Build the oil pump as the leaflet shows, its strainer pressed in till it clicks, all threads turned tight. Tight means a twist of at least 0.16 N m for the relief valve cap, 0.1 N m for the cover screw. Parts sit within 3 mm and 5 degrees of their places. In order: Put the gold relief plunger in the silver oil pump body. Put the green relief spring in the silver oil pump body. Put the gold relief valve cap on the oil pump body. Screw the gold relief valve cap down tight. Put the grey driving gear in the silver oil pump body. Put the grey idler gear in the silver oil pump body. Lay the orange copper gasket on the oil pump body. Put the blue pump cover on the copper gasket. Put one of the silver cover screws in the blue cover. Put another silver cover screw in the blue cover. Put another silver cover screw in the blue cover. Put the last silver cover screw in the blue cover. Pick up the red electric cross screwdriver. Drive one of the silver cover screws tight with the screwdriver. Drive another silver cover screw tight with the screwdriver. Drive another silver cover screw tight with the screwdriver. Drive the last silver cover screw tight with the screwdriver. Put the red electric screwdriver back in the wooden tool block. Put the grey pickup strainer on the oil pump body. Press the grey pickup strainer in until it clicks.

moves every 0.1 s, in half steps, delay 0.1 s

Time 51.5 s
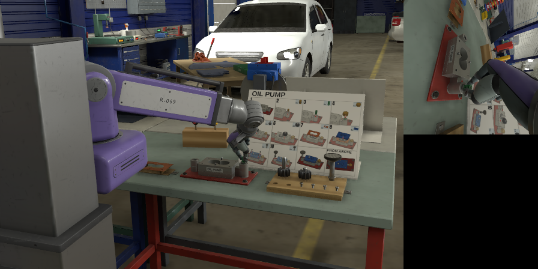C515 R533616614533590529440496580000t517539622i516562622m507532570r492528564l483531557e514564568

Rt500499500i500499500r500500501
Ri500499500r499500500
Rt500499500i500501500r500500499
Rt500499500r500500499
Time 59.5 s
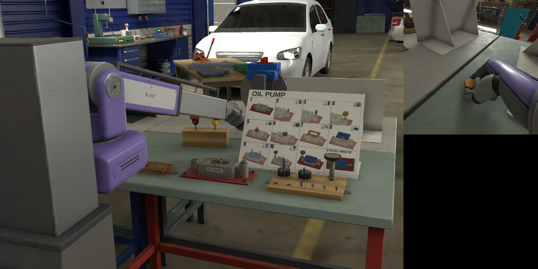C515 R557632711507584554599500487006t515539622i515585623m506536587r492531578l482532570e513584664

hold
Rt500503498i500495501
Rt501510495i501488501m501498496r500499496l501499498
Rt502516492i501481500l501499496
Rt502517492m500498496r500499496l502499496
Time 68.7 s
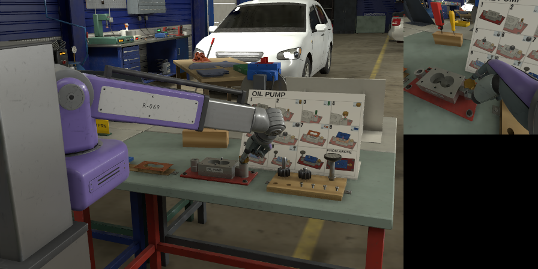C515 R533616612449583520538501593001t516539622i516579623m507532570r492529564l483531557e530570563

Rt500508497i500494500r500500499
R500498500t499500500i500501500r501500500
Rt500499500r499500500
R500498500499500497500r499500500
R499498502497496486500t500499500i500501500
R497498505494492477500
R495498507493488468500t500497500i500503500r500500499
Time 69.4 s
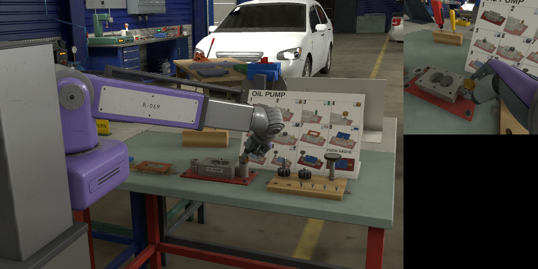C515 R533616612453586519536500593005t516537623i516581623m507532570r492529564l483531557e529569563

R495498507489488466500t500498499i500502500
R498496506490488464500t500498499i500501500
R497496508489488466500i500498500
R497496505491488467500
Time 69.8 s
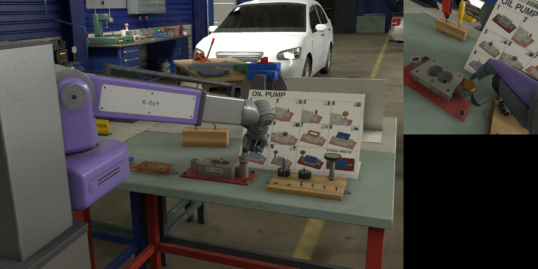C515 R533616613472595510529499596010t516533623i516583623m507532570r492529564l483531557e523565567

R495498507489486466500t500502499i500497500
R495498507490486464500t500503499i500497500
R495498507491482467500t500504499i500497500
R498500503496452478500t499506499i500497500
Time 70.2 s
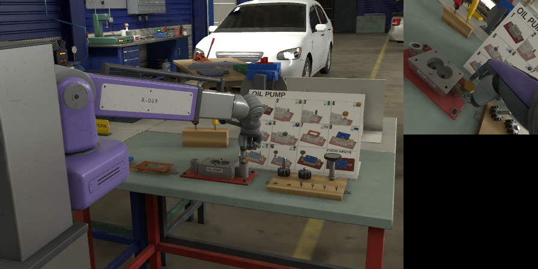C515 R533616614493600502520500598011t517530623i516579623m507532570r492529564l483531557e516562570

R501500503500416490500t499507499i500497500
R503500502501392498500t499508499i500497500
R505498503502386501500t498508498i500497500
R503500502501384503500t497509498i500497500
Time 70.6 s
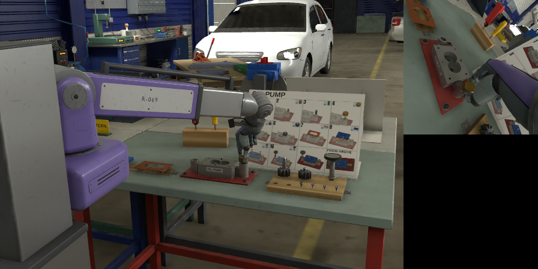C515 R533616614501600500468501595008t518531623i516576623m507532570r492529564l483531557e523561574

R502500504501384503500t498510497i500497500
R499498504501384503500t499510497i500497500
R498498503499386502500t500510497
R498498503499384502500t500511497
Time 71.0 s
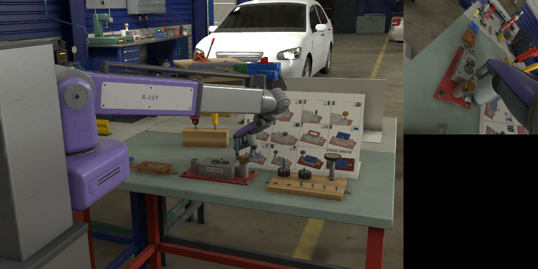C515 R534616614501600501412501548006t515531623i516574623m507532570r492529564l483531557e538562587

R496498502498392503500t501511497i500497500
R496498502498428503500t501512497
R496498499498466503500t502512496
Rt502513496
